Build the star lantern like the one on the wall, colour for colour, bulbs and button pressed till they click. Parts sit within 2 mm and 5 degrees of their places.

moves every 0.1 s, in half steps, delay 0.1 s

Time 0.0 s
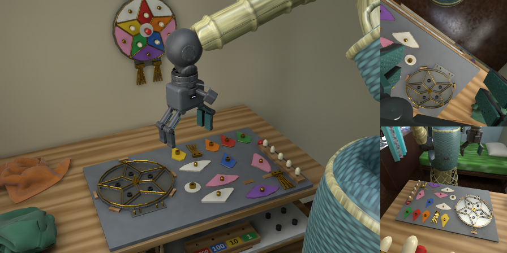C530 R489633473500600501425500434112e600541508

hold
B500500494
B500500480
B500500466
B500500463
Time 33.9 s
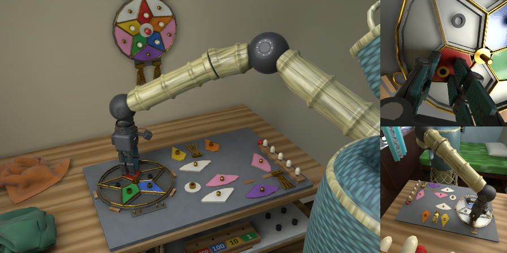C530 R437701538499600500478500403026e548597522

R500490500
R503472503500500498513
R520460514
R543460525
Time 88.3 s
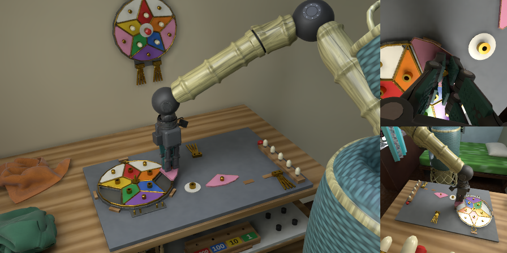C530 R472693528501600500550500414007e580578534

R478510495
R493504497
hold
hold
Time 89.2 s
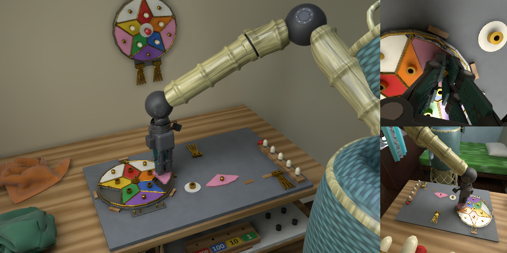C530 R468695527500600500550500414007e574581533

R500520500
R500518498
R500516498
R500514500
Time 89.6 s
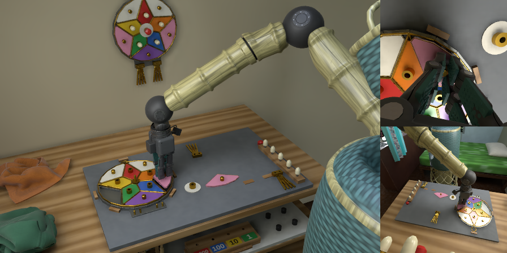C530 R467699527500600500551500414007e573583533

R502512501
R502510500
R500510500
hold
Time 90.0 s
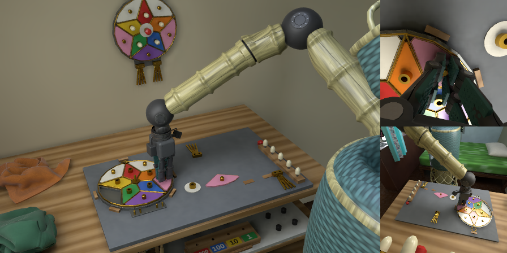C530 R468702527500600500551500414007e572584534

hold
R500504500500500500514
hold
hold
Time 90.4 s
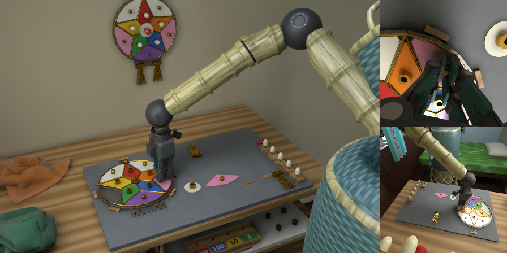C530 R467702527500600500551500414011e572584533

hold
hold
hold
R500484500
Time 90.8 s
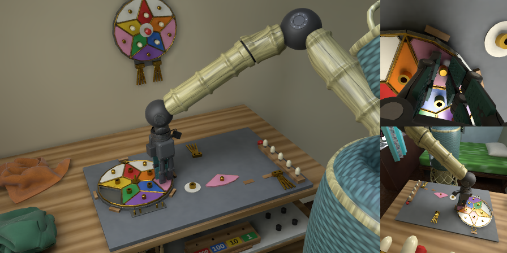C530 R468702527501600500551500414020e572584533

R504466499500500502518
R525452500500494502500e541476507
R549454501500488500500
R568468502498478500500
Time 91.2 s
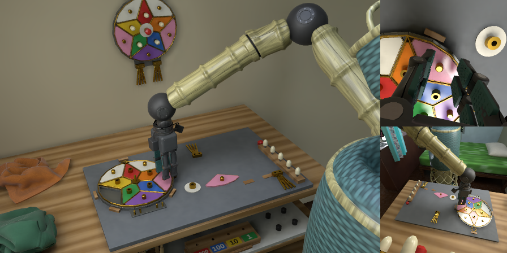C530 R471695527500600501554501416040e576581534

R576482500498468500500
R574492501500462500500
R570496502500462500500
R566500501500462498500e565504530
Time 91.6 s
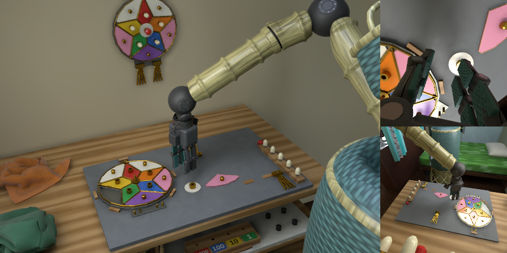C530 R487692527499600500572501431040e591576538

R564500501500462498500
R566502501500462500500
R570502500500462500500
R572504499500466500500
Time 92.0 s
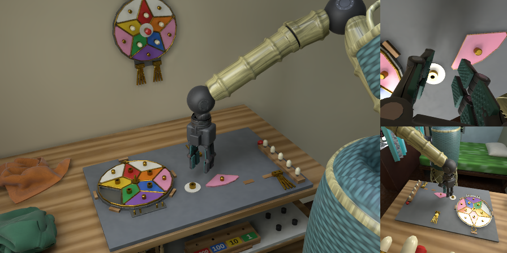C530 R501692528499600500589501454040e605577544

R568508502500472498500e562510520
R556514501500482498500e549512517
R541518500500490498500
R522514499
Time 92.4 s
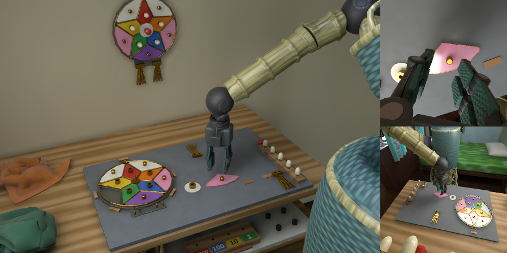C530 R515694528499600500596501471040e618578548

R506504499500498500500
hold
hold
R500510498
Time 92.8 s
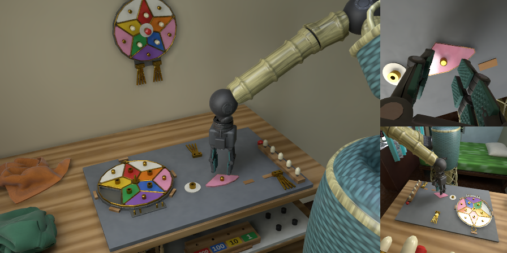C530 R516695528500600500596500472040e620579548

R498520499
R498528499
R498530499
R500530498
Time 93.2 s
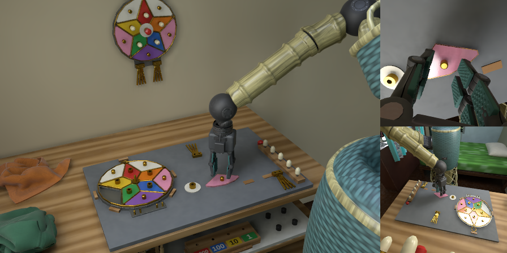C530 R516700528500600500596500472040e618580549

R500526500
R500518500e493512506
R500510500e497510505
R500504500e499504502
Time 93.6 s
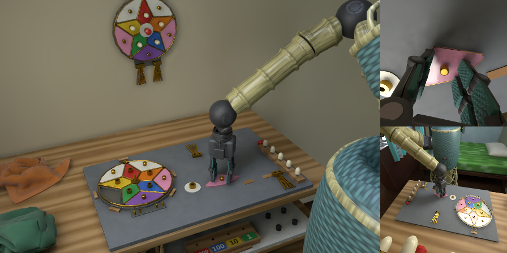C530 R516705528500600500596500472040e616582550

Re498500500
hold
R500500498500500500460
hold
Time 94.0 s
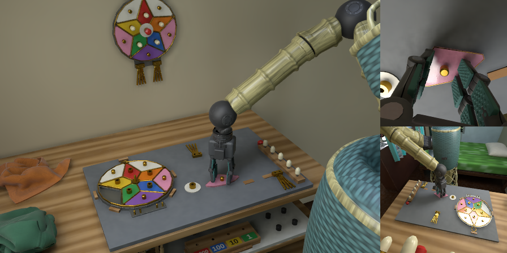C530 R516705528500600500596500472040e616582550

hold
hold
hold
hold
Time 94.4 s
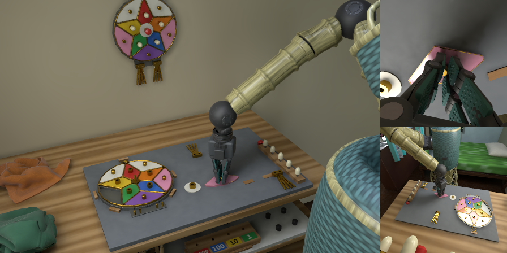C530 R516705528500600500596500472007e616582550

hold
hold
R498482499
R489462498500502500500
R468452493500508500500
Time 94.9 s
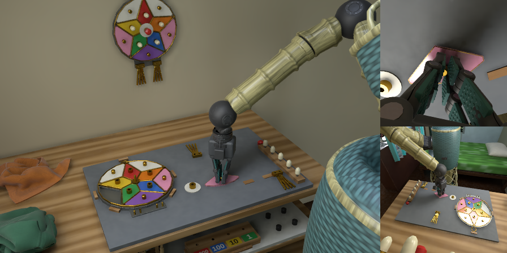C530 R516704528500600500596500472007e616582550

R446454488500516498500e462484480
R420462484500526498500e437486476
R403470480500534500500e414488469
R392480478502540500500e403490463
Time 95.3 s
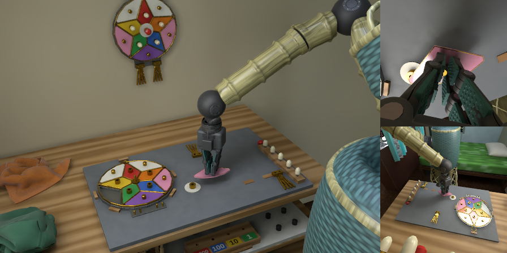C530 R505694525500600500592500461007e609578546

R390488477502544500500e400494460
R390494477500548502500e399498456
R390496479500552502500e403502453
R390498479500552502500e402506449
